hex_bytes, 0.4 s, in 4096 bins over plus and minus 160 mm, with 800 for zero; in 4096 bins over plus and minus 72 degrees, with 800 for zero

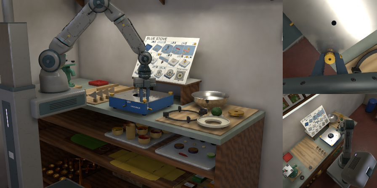R 14 416 1614, -1 100 1, 95 1 30, 23. Base. Camera 508, 0 23 97, 100 0 0

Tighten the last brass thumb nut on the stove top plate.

7FA7F88027FB801D53FFC800800800
